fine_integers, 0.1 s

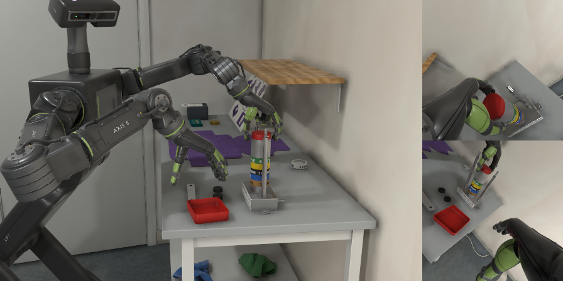R 411 -241 174, 1 1 -100, 85 52 1, 96, tips 15 -12 123, 21 106 124, 4 106 125, -13 107 122, -28 104 102. L 555 46 209, 1 0 -100, -97 -25 -1, 68, tips 15 -5 125, 24 -88 126, 6 -88 125, -10 -40 66, -21 -39 59. Base. Camera 598 -1274 558, -14 95 -27, 99 15 0
41125,-24126,17375,15361,27374,153,9600,1503,-1206,12306,2110,10566,12423,396,10634,12532,-1254,10671,12162,-2816,10439,10221,55534,4568,20870,-24749,19185,-103,6774,1481,-507,12472,2375,-8768,12574,641,-8795,12538,-1015,-3998,6624,-2120,-3949,5907,0,0,0

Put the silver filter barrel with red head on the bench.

41098,-24130,17393,15359,27374,157,9600,1492,-1200,12307,2112,10562,12425,393,10631,12533,-1256,10666,12164,-2816,10434,10224,55548,4557,19822,-24750,19172,-120,6125,1481,-807,12472,2375,-8468,12574,641,-8295,12538,-1022,-3990,6624,-2094,-3955,5898,20,-2,-1
